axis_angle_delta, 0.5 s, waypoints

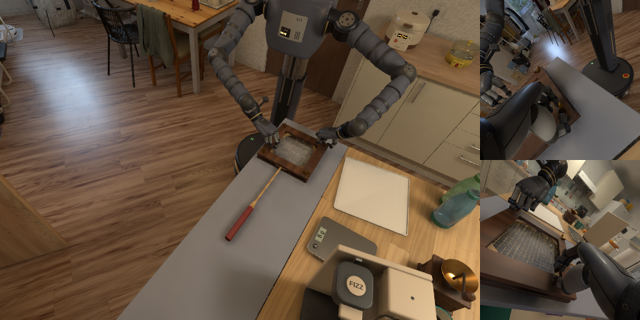R 545 138 53, 10 32 -94, 28 90 34, 14, tips 16 33 124, 24 62 125, 6 62 126, -10 40 66, -21 39 60. L 404 346 38, 0 0 -100, 29 96 0, 8, tips 21 -30 107, 18 -63 108, 6 -44 68, -9 -41 61, -21 -40 54. Base. Camera 1412 364 967, -59 -26 -76, -47 88 7

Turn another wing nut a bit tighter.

right position: 0.0 0.1 1.8; rotation: -0.75 -0.65 -0.06 0.1; gripper: 3.3; thumb: -0.3 -1.9 0.3; index: 0.0 0.0 0.0; middle: 0.0 0.0 0.0; little: 0.0 0.0 0.0
left position: 0.7 -0.5 2.6; rotation: 0.01 0.01 1.00 36.4; gripper: 0.8; thumb: -0.3 0.0 -0.1; index: 0.0 0.0 -0.1; middle: 0.0 0.0 0.6; ring: 0.0 0.0 0.5; little: 0.0 0.0 0.4
base: 0.0 0.0 0.0
